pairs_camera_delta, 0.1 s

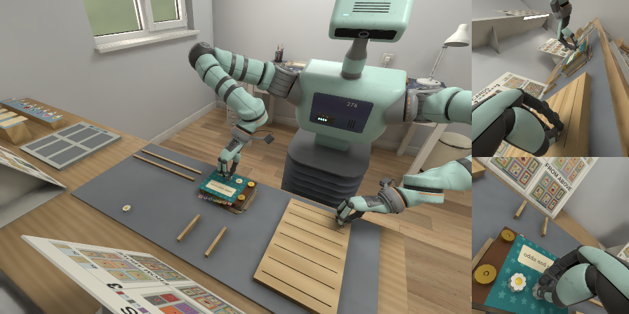R -20 54 717, -2 82 58, -78 35 -52, 0, tips 13 34 104, 19 46 105, 5 46 105. L 275 171 603, -42 76 49, 90 30 32, 0, tips 12 -37 100, 20 -40 103, 3 -37 104. Base. Camera 1345, 2 -81 -58

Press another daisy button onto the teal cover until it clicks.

R: position x=-1 y=+1 z=+1 rotation rx=+0.3 ry=+0.1 rz=-0.2 grip=+8 thumb thumb_x=+0 thumb_y=-6 thumb_z=+1 index index_x=+1 index_y=+4 index_z=+1 middle middle_x=+0 middle_y=+3 middle_z=+1 | L: position x=-2 y=+4 z=+2 rotation rx=+0.2 ry=+0.3 rz=-0.1 thumb thumb_x=-3 thumb_y=+3 thumb_z=+1 index index_x=-1 index_y=+2 index_z=+0 middle middle_x=-2 middle_y=-5 middle_z=+3 | base forward=+0 left=+0 turn_left=+0.0
